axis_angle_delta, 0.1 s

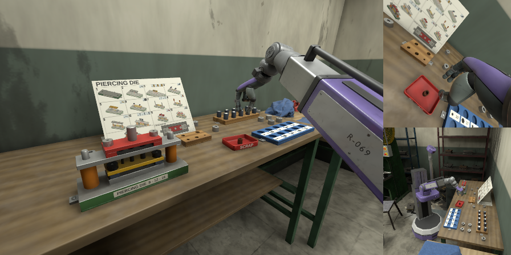R 630 236 156, 0 0 -100, 74 67 0, 29, tips 15 25 122, 24 70 123, 6 69 123, -9 31 78, -18 32 70. Base. Camera -104 337 323, 93 14 -33, 15 -99 0

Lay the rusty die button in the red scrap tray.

done
